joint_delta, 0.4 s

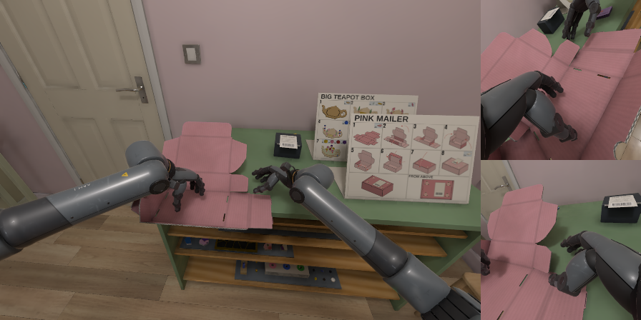R joints 30 39 -31 101 51 -48 62, 661 -78 847, 3 74 -67, 100 -7 -4, 73, tips 21 22 122, 30 111 121, 6 112 124, -18 112 120. L joints 53 65 -54 112 66 -60 25, 600 150 854, -7 4 -100, -83 56 8, 80, tips 17 1 124, 28 -94 125, 6 -95 124, -17 -95 121. Torso joints 549. Base. Camera 139 -2 1321, 82 -2 -57, -3 -100 0

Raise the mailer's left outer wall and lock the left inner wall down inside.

R502498499495502501498501t501499500i500501500m500500500r500500500 L473474477474460530498501i500499500m500500500r500500500 B500500500
